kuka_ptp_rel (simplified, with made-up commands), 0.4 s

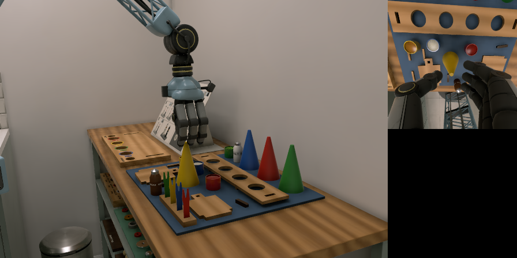R joints 0 29 -20 107 9 46 89, 655 -181 157, -2 -4 -100, -40 -92 5, 45, tips 0 -35 176, 30 33 178, 0 33 178, -30 33 178. Torso joints 525. Base. Camera -74 -921 411, 70 68 -22, 69 -72 -4

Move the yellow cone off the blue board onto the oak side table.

PTP_REL {A1 0.94, A2 3.65, A3 1.14, A4 1.15, A5 1.54, A6 -4.72, A7 -1.04}
GRIP(45.3)
